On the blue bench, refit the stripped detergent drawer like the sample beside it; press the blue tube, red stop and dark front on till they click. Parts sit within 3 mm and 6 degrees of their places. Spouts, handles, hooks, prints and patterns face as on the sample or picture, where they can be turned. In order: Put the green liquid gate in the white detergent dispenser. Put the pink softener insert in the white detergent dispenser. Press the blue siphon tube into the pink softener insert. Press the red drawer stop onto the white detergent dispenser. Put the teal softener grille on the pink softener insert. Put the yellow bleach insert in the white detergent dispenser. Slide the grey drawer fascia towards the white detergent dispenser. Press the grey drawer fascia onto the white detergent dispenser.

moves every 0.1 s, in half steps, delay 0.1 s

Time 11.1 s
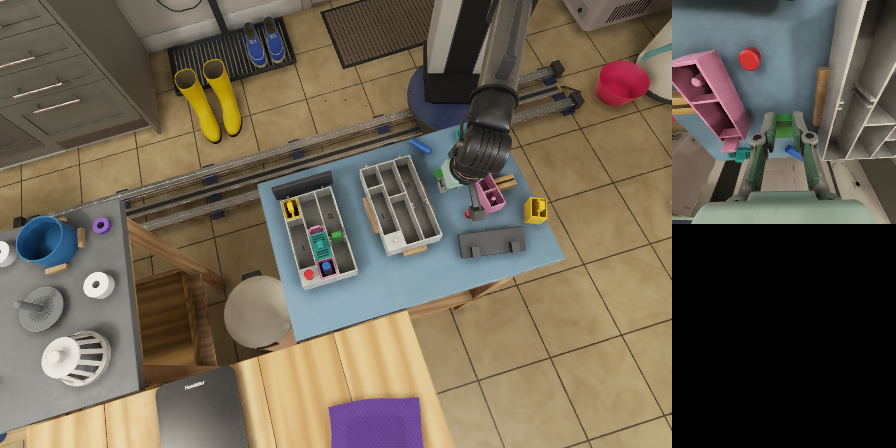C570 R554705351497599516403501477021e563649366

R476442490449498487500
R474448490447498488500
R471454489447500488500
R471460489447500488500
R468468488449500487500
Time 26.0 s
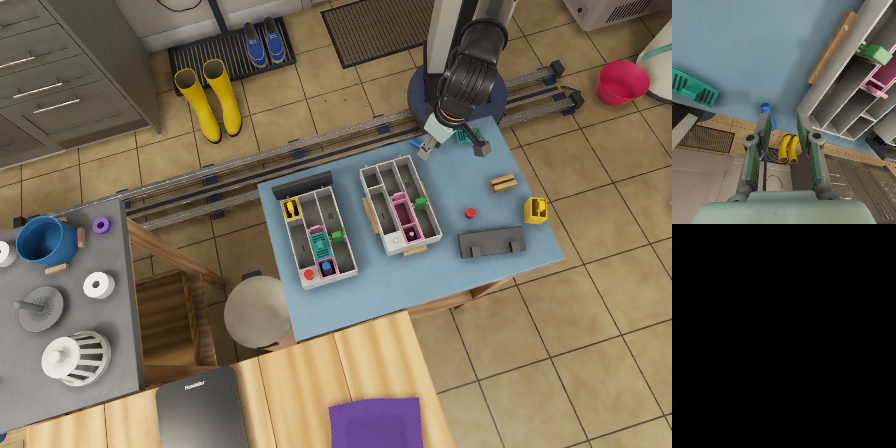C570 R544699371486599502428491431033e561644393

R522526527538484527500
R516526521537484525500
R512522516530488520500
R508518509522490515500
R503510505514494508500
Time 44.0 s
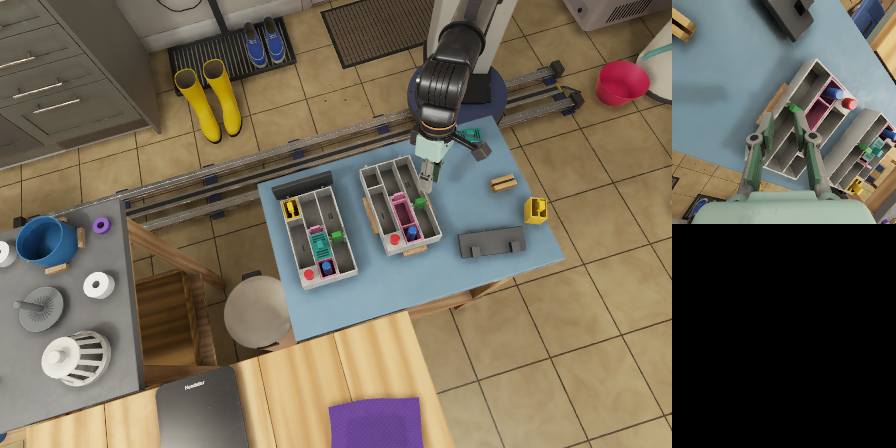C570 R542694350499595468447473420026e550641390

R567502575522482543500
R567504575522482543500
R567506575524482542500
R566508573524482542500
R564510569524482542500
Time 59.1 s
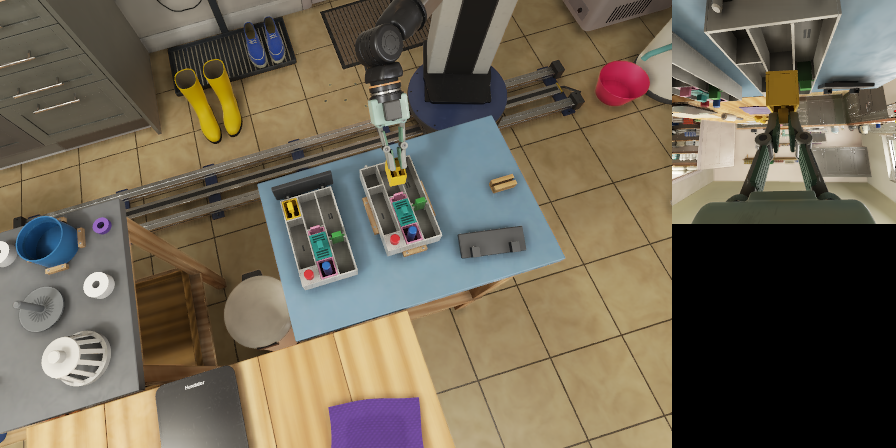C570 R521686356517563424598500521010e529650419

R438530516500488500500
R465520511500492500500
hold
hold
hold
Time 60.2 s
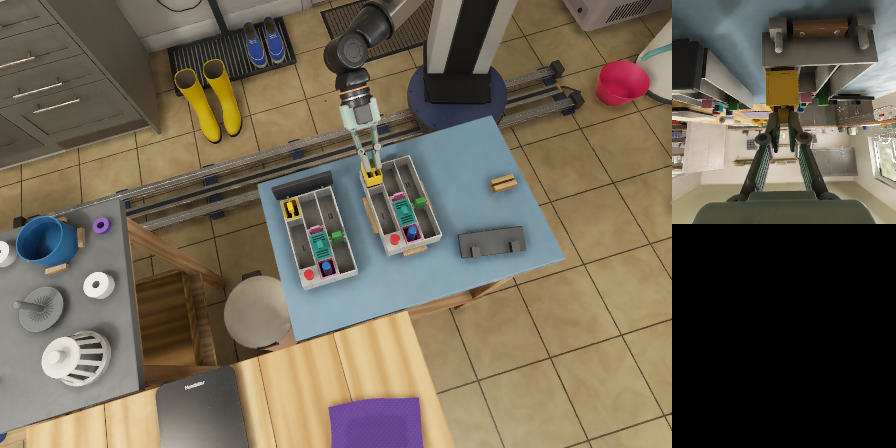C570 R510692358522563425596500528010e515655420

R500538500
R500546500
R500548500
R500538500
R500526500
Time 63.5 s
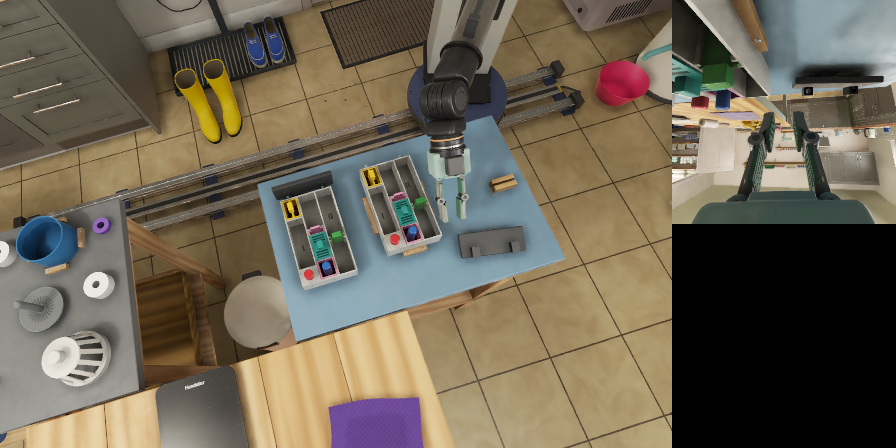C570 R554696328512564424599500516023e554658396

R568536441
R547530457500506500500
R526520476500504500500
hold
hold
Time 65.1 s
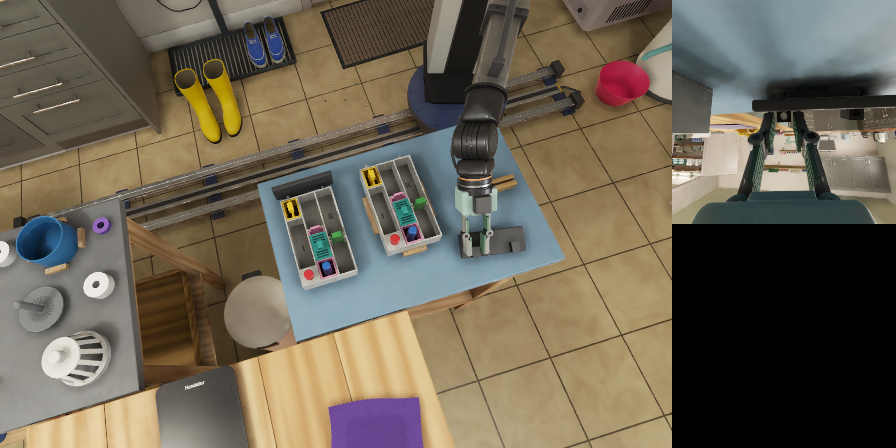C570 R566709315509565424599500511023e568669382

R500500500500500500477
hold
hold
hold
hold
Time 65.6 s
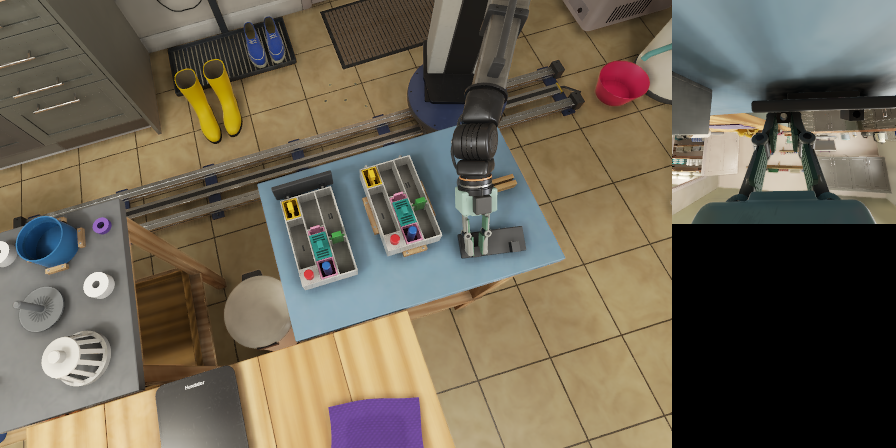C570 R566710315509565424599500511016e568669382

hold
R500492500502498499500
R500484500504496500500
R501484502513490502500
R501488502521482504500
R501494502529476507500
R499496503533472506500
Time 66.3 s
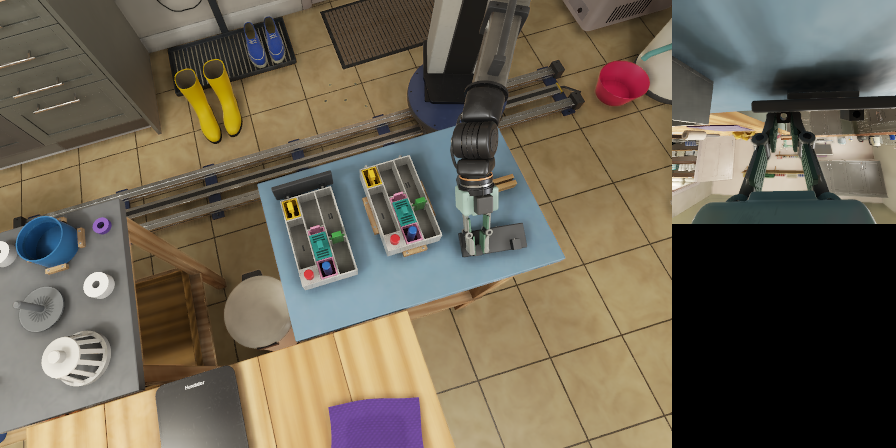C570 R566708315511568427599500514016e567666380

R499496503537470509500
R498498505538468511500
R498498505539468512500
R498498505537468513500
R497498504536470514500
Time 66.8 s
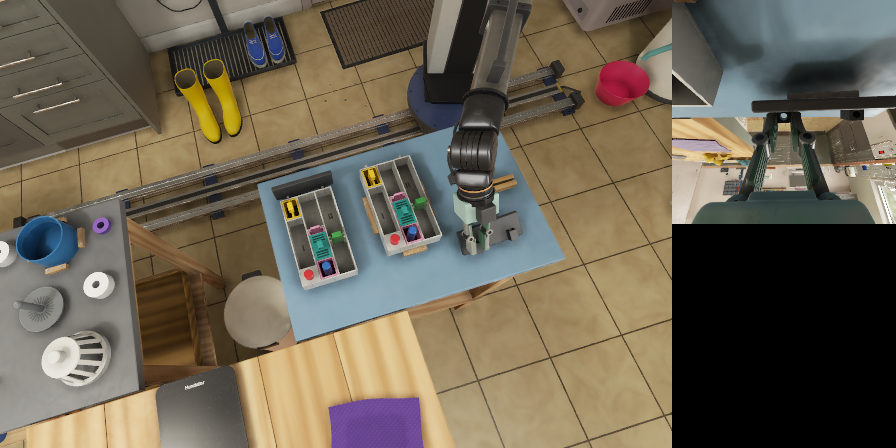C570 R566707316518585450593501536016e563658368

R497498504537470516500
R497500506536470519500
R497502506534468520500
R496502505533468523500
R496502505533468523500
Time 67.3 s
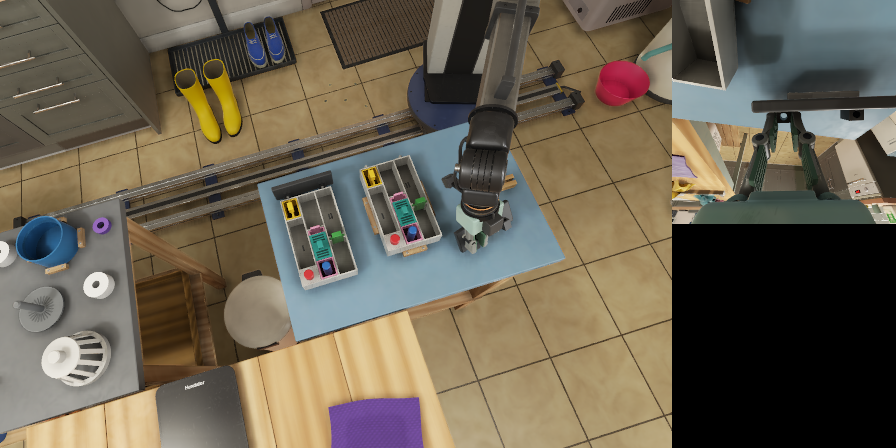C570 R565707317516596475584500554016e563652355

R497502502532470524500
R497504504531470526500
R496504505529470527500
R496506505527468528500
R495506503526468529500
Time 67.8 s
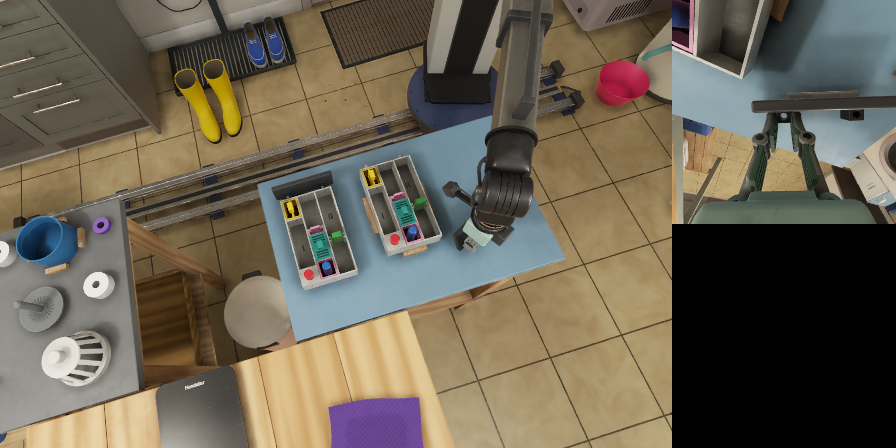C570 R564708318502600498570500571016e569651343

R497508502527468531500
R495508503525470532500
R497510502523470533500
R497510502520470532500
R497510502517472530500
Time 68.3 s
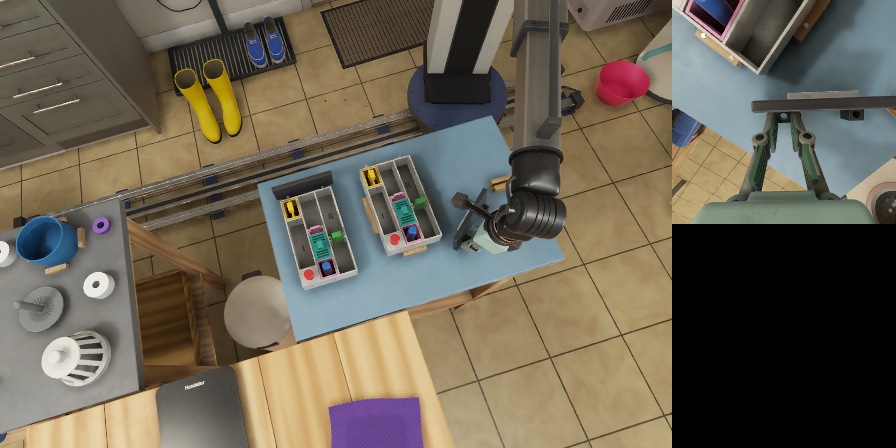C570 R564709318482598512555500583016e579653336

R498508501514478524500
R498506501511484519500
R497504499507490512500
R500502500
R500500500
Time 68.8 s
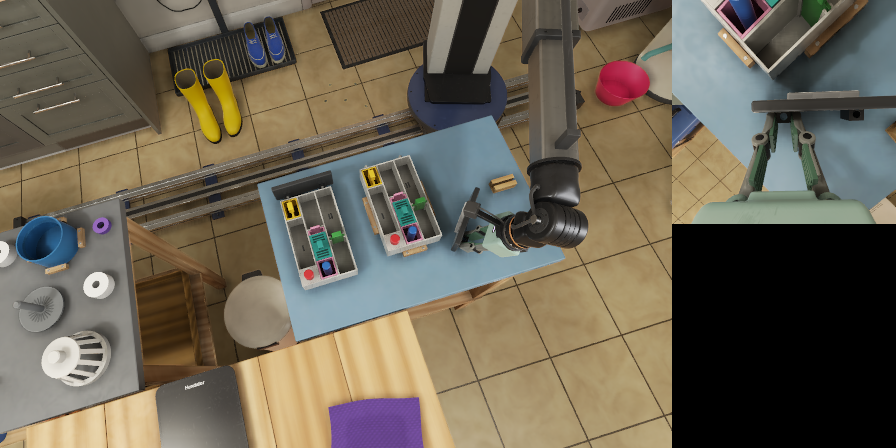C570 R563711318463591517541500591016e588658333

hold
hold
R498502501
R498506501498500501500
R498510501
R500510500
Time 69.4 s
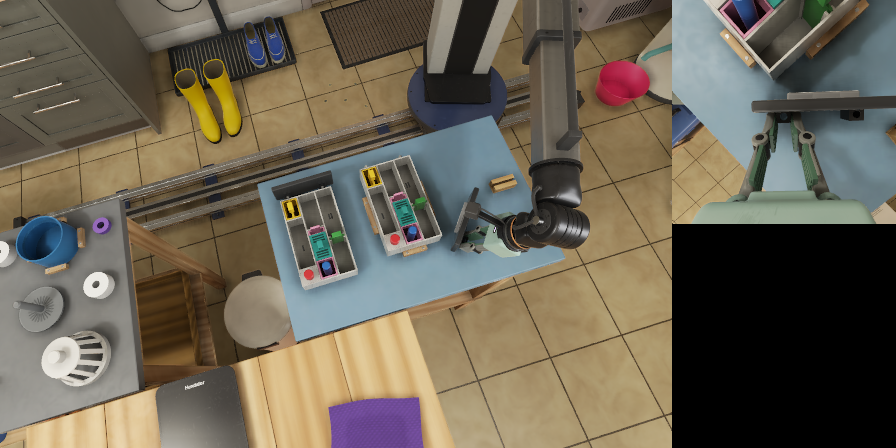C570 R563711318461590517540500592016e588659334

R500508500
hold
hold
hold
R500500500500500500510
R500500500500500500509
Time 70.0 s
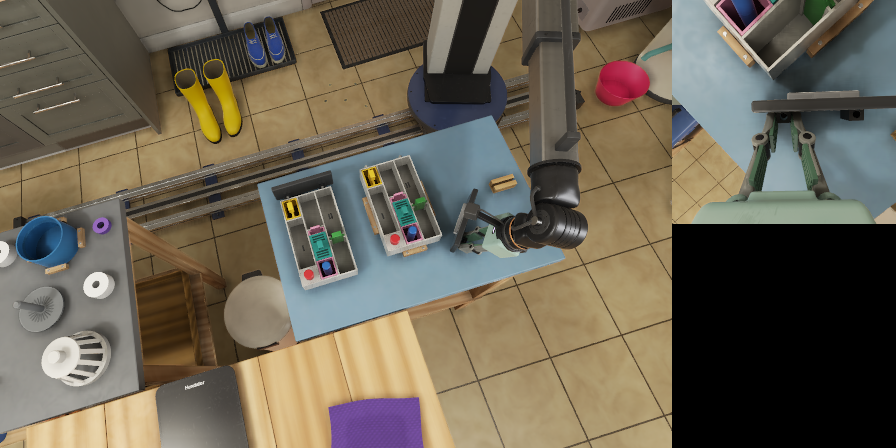C570 R563713318461590517540500592016e588660334

hold
hold
hold
hold
R503486498
R505472497499498498500
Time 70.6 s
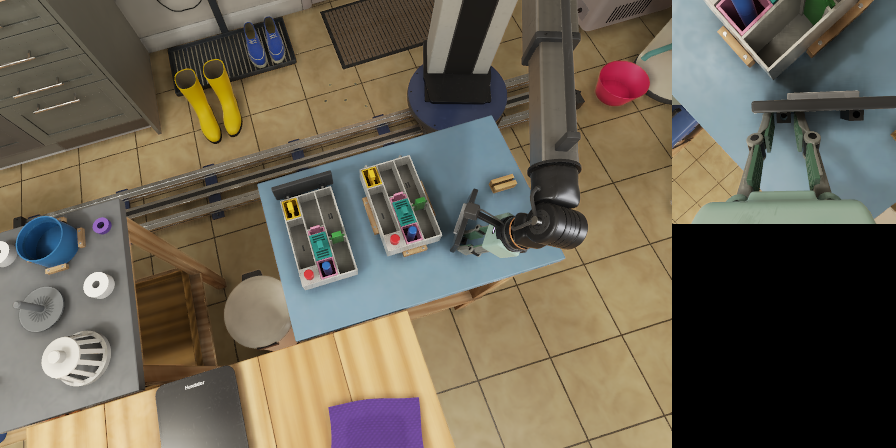C570 R563713318461590517540500592025e588660334

R505462488496494493500
R503462480494488485500
R499466470491480475500
R497472465489474467500
R497476465487470461500
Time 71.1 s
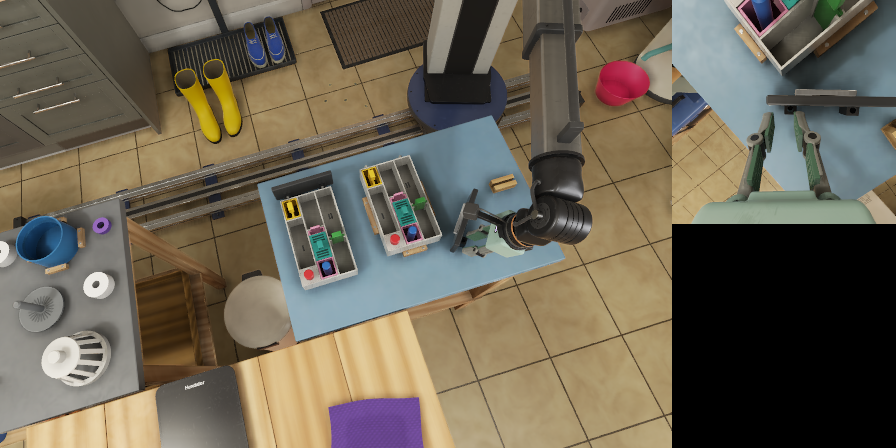C570 R563706315467594511533500594025e586653334

R495476466488468458500
R494478469491468459500
R494478473493466458500
R494480478494464460500
R495478482496462461500
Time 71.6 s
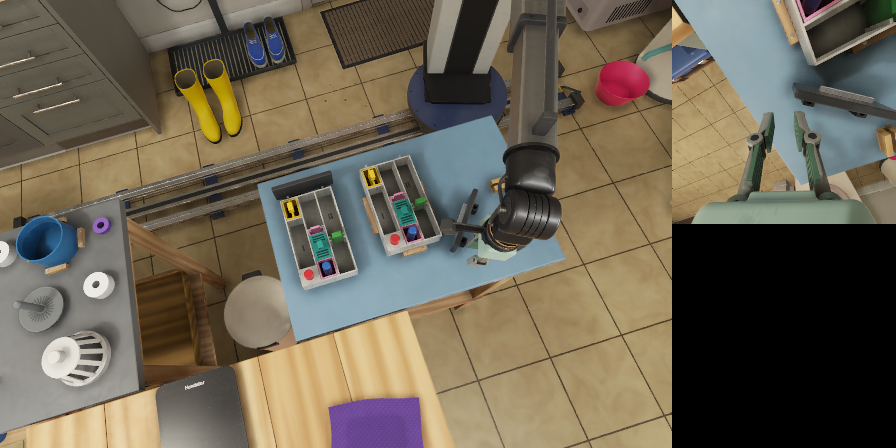C570 R563702310490600502514500599025e573646333

R496480489498460464500
R497480495501456469500
R497482502502454476500
R494484510502452483500
R496488518501450493500
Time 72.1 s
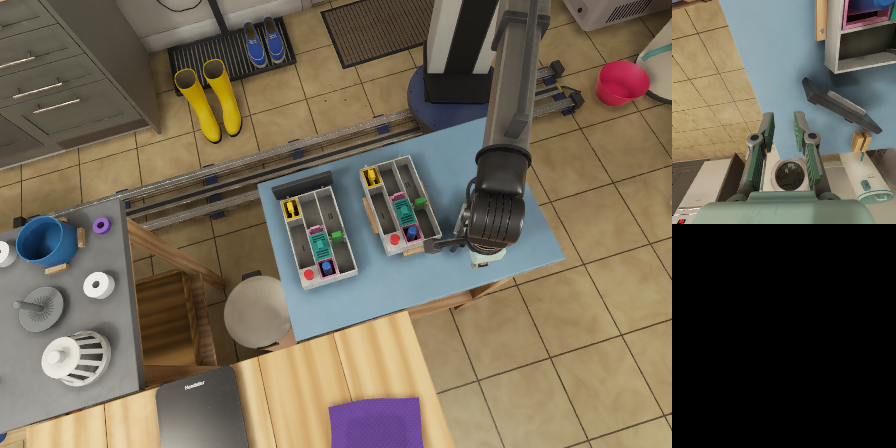C570 R562698308514599502483500599025e561643331

R496490525499450503500
R499492531494450515500
R498494533491454521500
R499496535486458528500
R499498535483460530500
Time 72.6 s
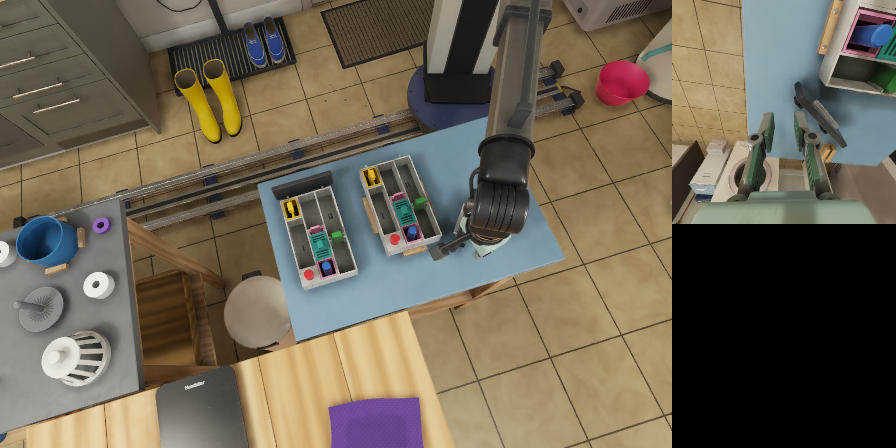C570 R561696313508600504452501588025e562641334

R499498535477464533500
R501498534476466534500
R501500534473468534500
R502500533471470535500
R503500535469472534500
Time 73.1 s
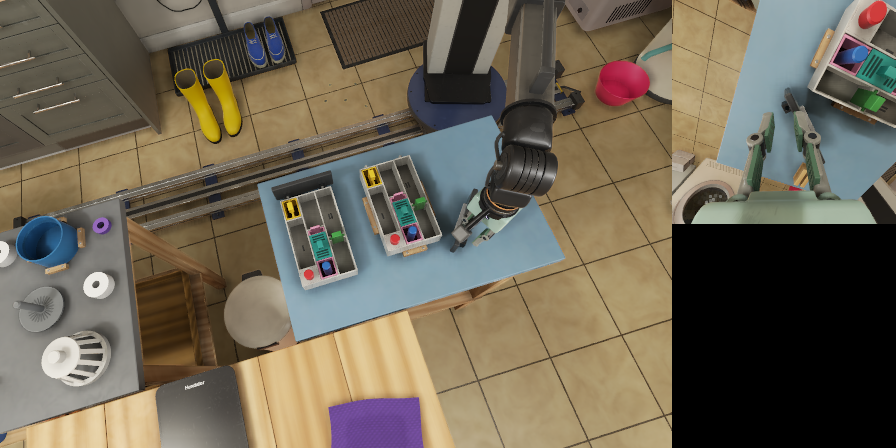C570 R561696319489599490434500575025e573641349

R503500535466472533500
R503500535465474531500
R503502535464474530500
R504500532461476529500
R507500533461476529500
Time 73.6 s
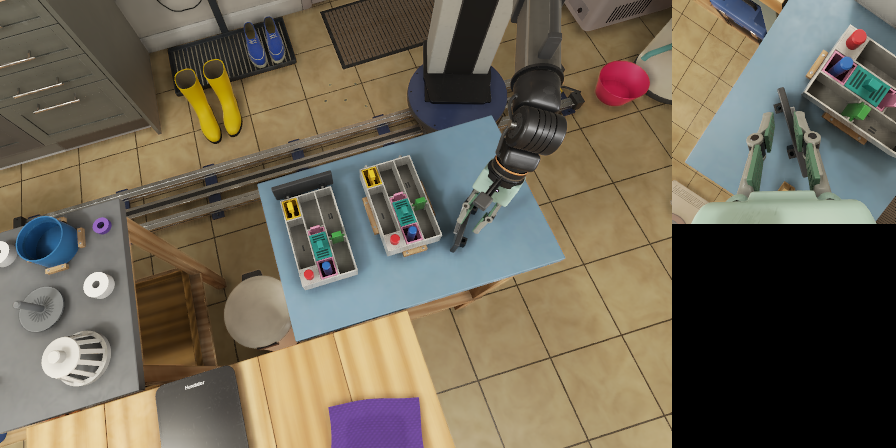C570 R561696326472588462420500560025e582646370

R507500533460476527500
R508502535459476525500
R506500531462478522500
R507500528465480520500
R506500522470484517500
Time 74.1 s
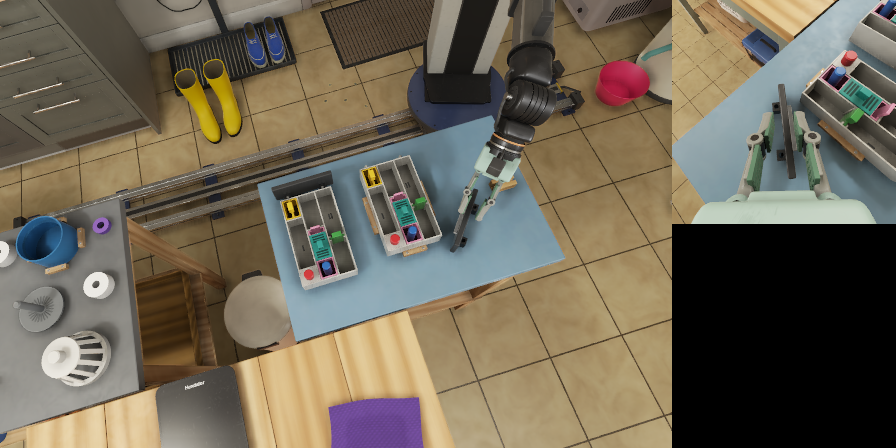C570 R562697332466569435411500546025e586655392

R505500520475488512500
R503500514483492507500
hold
hold
hold
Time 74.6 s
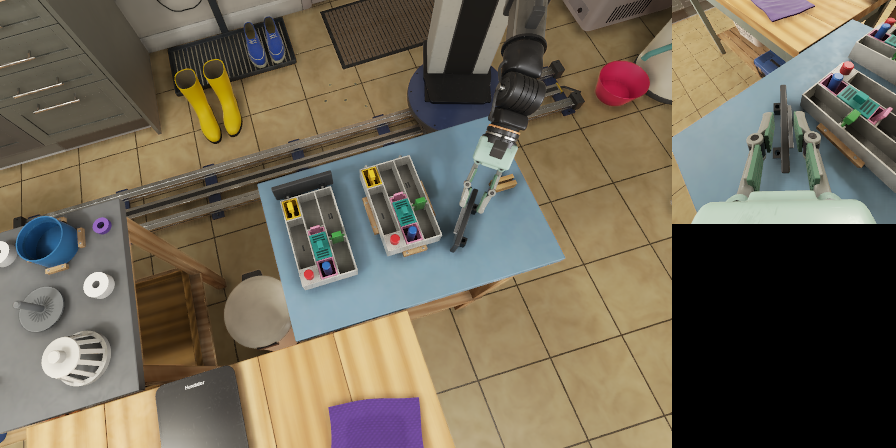C570 R563697335467557425408500540025e587661403

hold
R497512495
R496524489
R493536483
R492538482
R494532485
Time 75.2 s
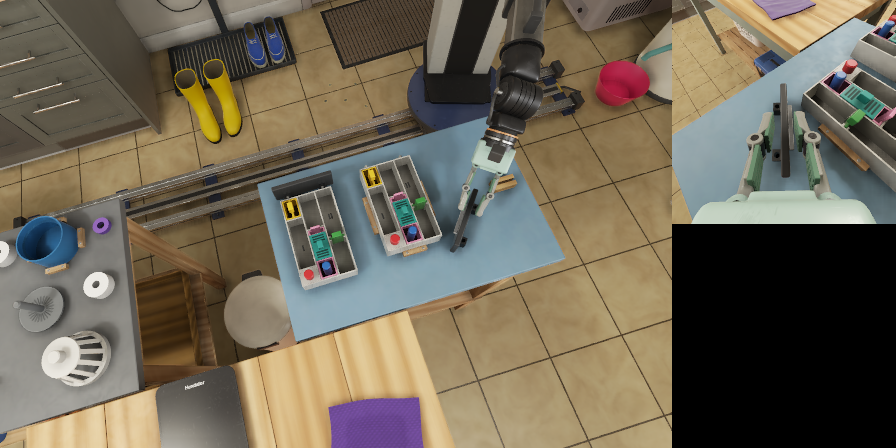C570 R563699334467557424408500540025e586664401

R494522490
hold
hold
hold
R500500500500500500475
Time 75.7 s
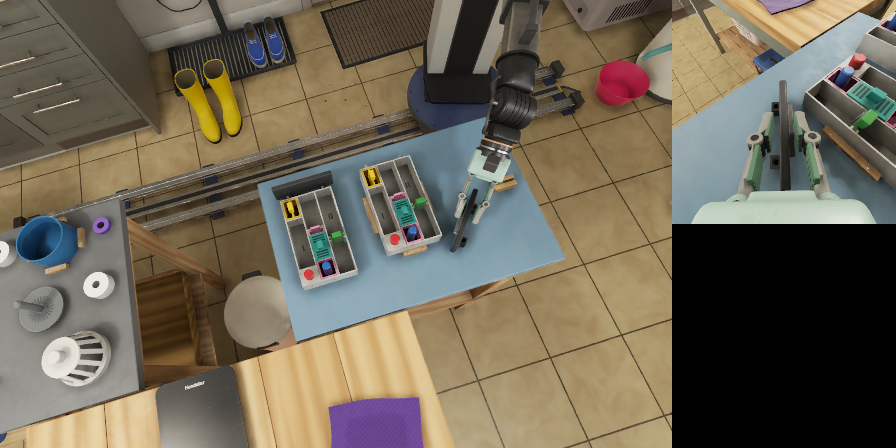C570 R562704332467557424408500540025e585668399

hold
hold
hold
hold
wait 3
R500486500
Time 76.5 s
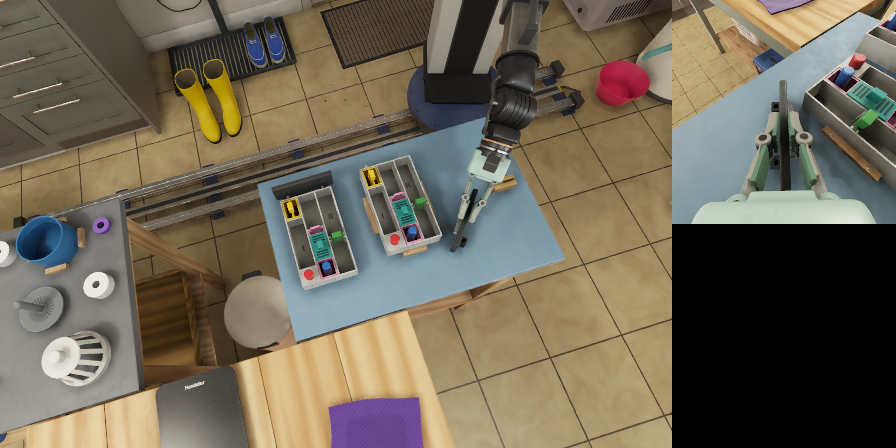C570 R562704332467557425408500540010e585668399

R497470502500504500500
R490442510500512500500
R480418518500520500500
R466400533500530500500
R450392546498536501500
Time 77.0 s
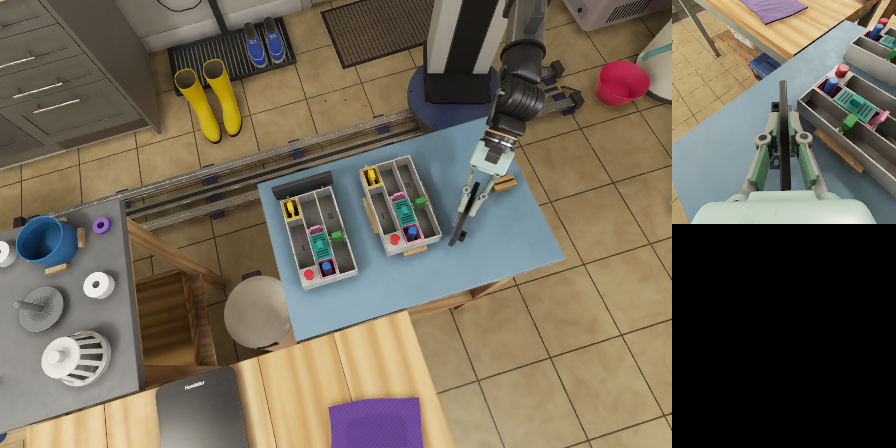C570 R560695334463557427411500546010e586662400

R434398562498540501500
R421410576499544503500
R409430588501546502500
R403450593501546502500
R398474596500546500500
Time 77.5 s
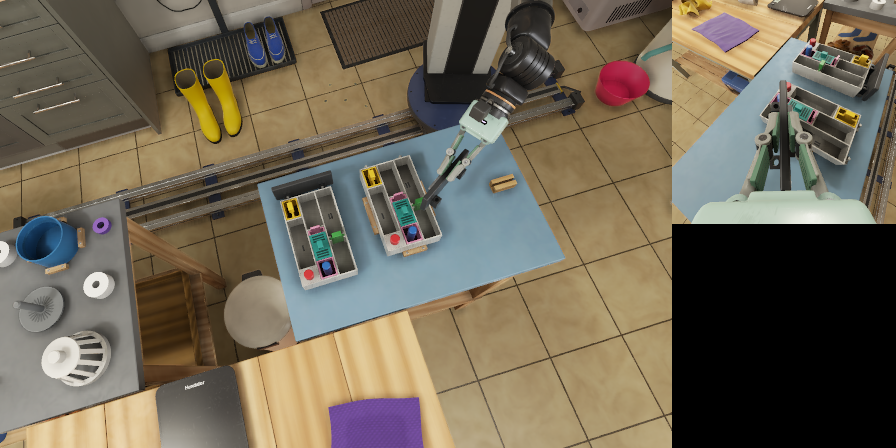C570 R548678345446557438425500566010e584646404

R397496599500548500500
R399522598500548500500
R405544592501550502500
R419566580501548502500
R433578565501544502500
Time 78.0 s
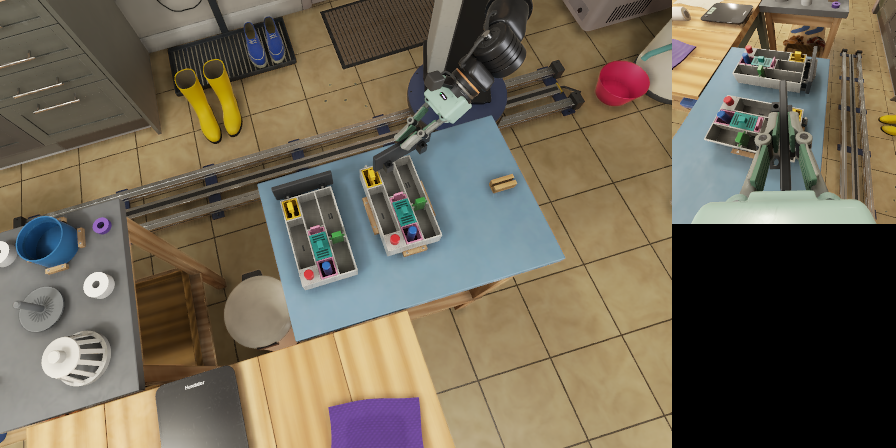C570 R526679365428557461452500588010e575645411

R455574546500536500500
R473560529500526500500
R486538515500516500500
hold
hold
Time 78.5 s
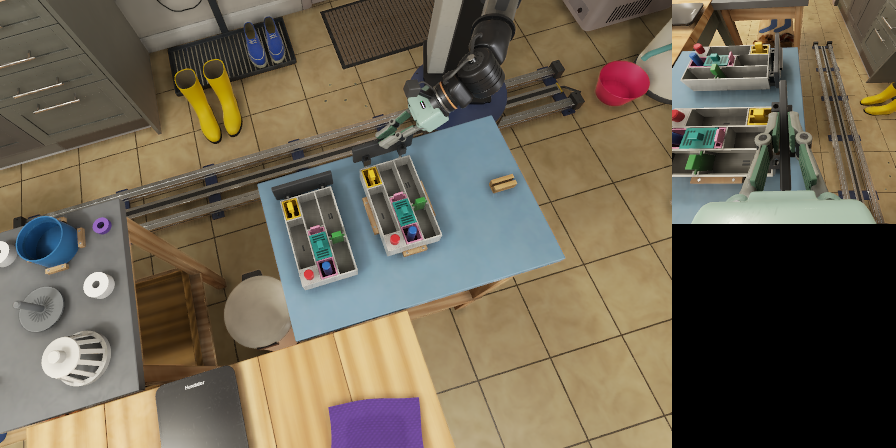C570 R518690373421557476471500596010e571656410

hold
hold
R501504502
R503510501502502499500
R503514501
R502520499
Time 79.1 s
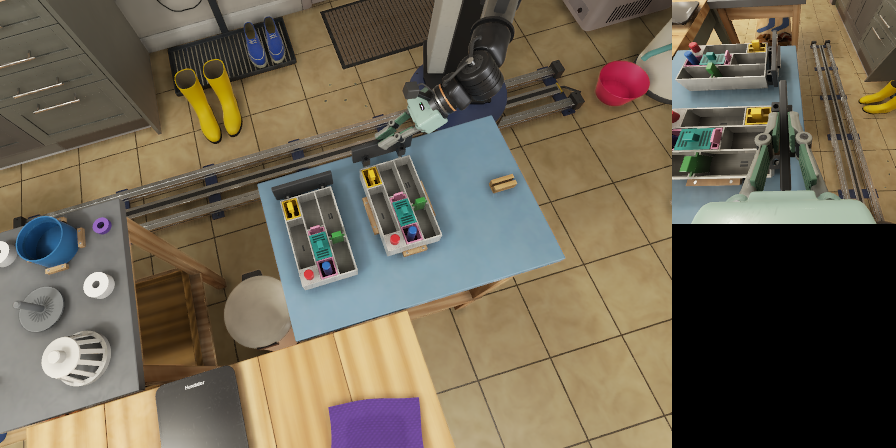C570 R518692373421557477472500596010e571658410

R500530500
R500538500
R500540500
R500534500
R499526498
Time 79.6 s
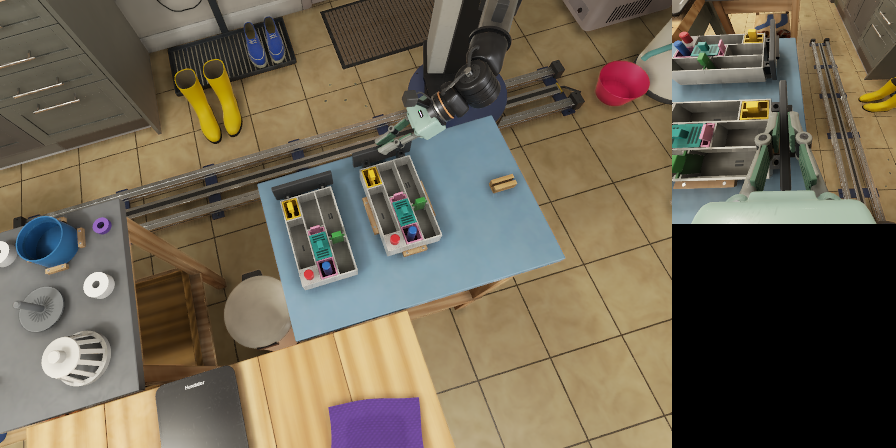C570 R518698373421557478473499596010e571662409

R499522498
R498520497
R498522497500500500500
hold
hold
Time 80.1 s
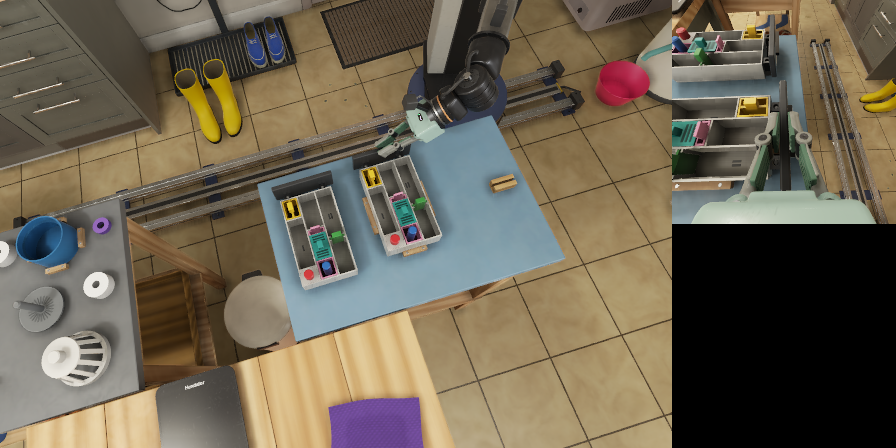C570 R518700373420556478473499596010e571665409

hold
R499512498
R499504498
R500500500
R500498500503500496510
R500498500501500497509
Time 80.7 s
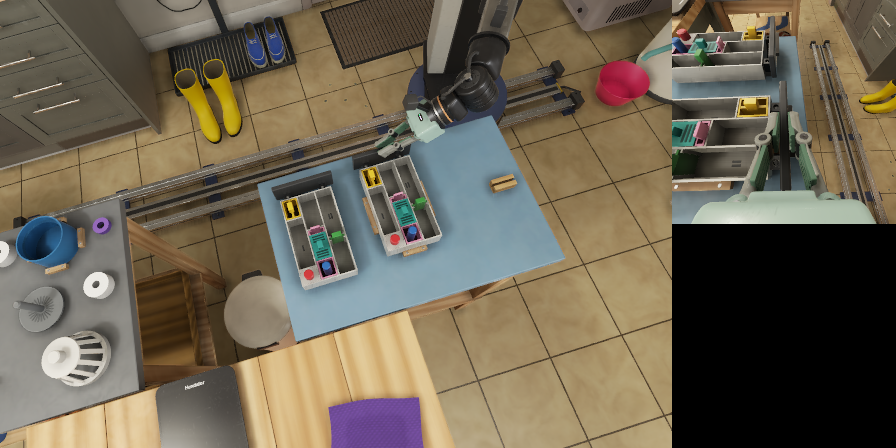C570 R518700373420555478473499596010e572666409

hold
hold
hold
hold
hold
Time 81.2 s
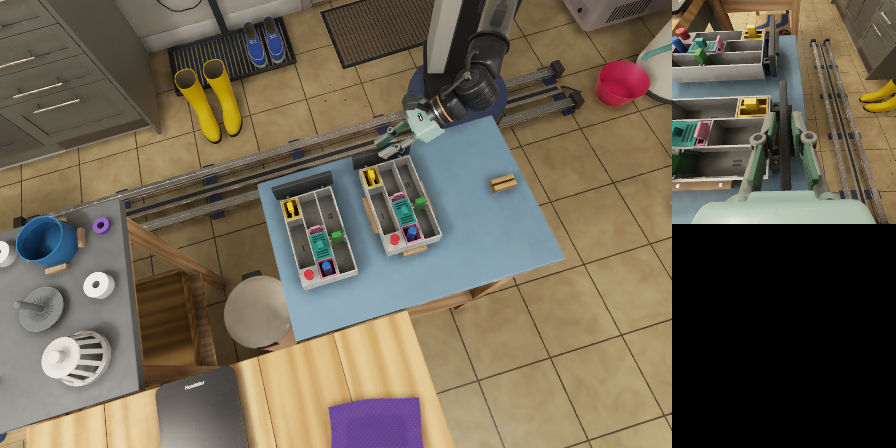C570 R518700373421556478473499596019e571665409

hold
R505490502
R511478503
R519460505
R525442507500500500540
R527420508
R529402507
